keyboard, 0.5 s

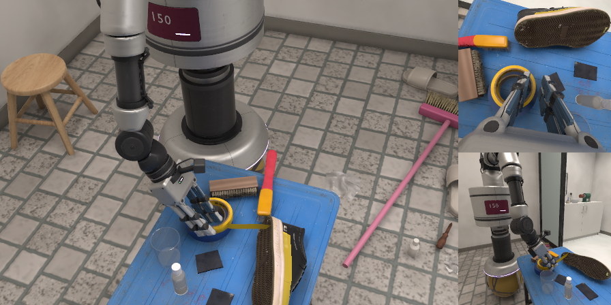R -101 923 705, 49 85 -19, -37 0 -93, 26. Camera 986, -4 71 71, 100 5 0

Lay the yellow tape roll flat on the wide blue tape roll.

> a3 r24 w1
